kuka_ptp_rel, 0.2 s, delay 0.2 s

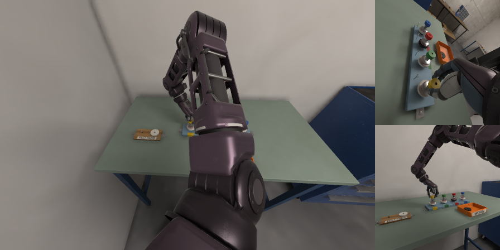R joints -40 134 -19 88 142 -76 170, 292 -480 935, 0 0 -100, -99 14 0, 22, tips 14 20 104, 21 54 106, 5 55 105, -9 36 47, -18 35 43. Torso joints 649. Base. Head -61 46. Camera 89 -74 1371, 33 -61 -72, -88 -48 0

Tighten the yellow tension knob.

PTP_REL {A1 4.42, A2 1.44, A3 -1.38, A4 10.75, A5 -17.23, A6 7.11, A7 -5.37}
GRIP(33.9)
SET_thumb({thumb_x 0.2, thumb_y 0.2, thumb_z 0.0})
SET_index({index_x -1.0, index_y 3.4, index_z -1.0})
SET_middle({middle_x 0.0, middle_y 1.8, middle_z 0.1})
SET_ring({ring_x 0.2, ring_y -1.1, ring_z 3.3})
SET_little({little_x -0.3, little_y -1.0, little_z 1.9})
SET_torso({t1 -1.3})
